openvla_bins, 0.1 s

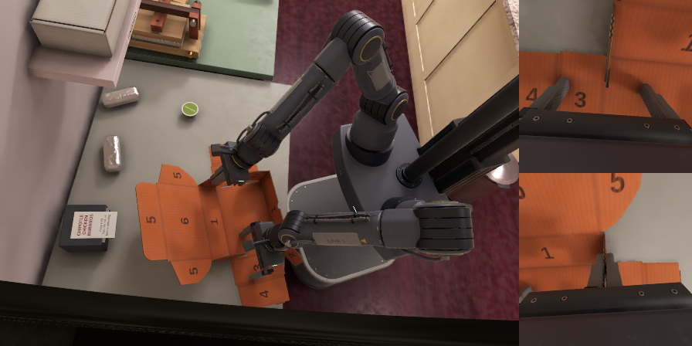R -125 18 1036, -60 44 67, -26 -90 36, 3. L -31 228 1012, -51 44 74, -24 -90 36, 109. Base. Camera 1027, 15 -40 -90

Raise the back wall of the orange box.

133 128 132 127 124 129 7 128 128 128 128 128 128 254 128 128 128
